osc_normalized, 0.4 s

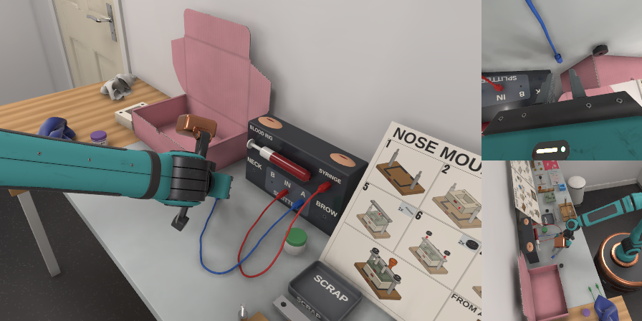R 694 223 56, 49 60 -63, -78 63 0, 28. Camera 470 -371 554, 36 75 -56, 91 -42 3

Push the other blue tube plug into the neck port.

[0.042, 0.061, -0.180, 0.000, 0.000, 0.000, 0.49]
